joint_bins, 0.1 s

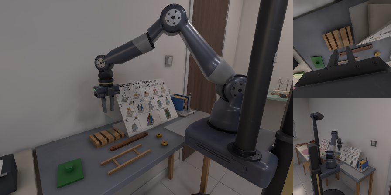R joints -46 50 64 0 67 40, 448 395 156, 0 -1 -100, 10 -100 1, 26. Torso joints 526. Base. Camera -186 622 385, 78 -57 -25, -59 -81 0

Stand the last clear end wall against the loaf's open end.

128 128 128 128 128 128 60 128 128 128 128
